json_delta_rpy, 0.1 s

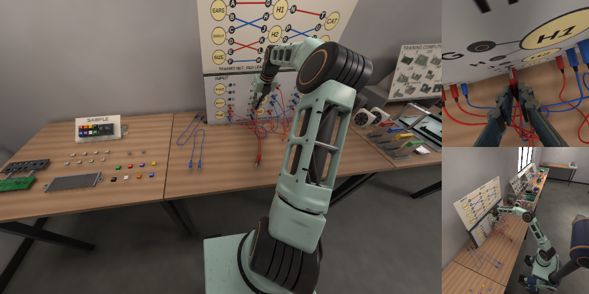R 691 -160 147, 29 1 -96, 0 -100 -1, 13. Base. Head -7 47. Camera -1 125 592, 67 -9 -73, -13 -99 0

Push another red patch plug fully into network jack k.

{"arm": {"position": {"x": 5.6, "y": 0.0, "z": -0.1}, "rotation": {"roll": -0.1, "pitch": -0.4, "yaw": 0.0}, "grip": 0.00}}
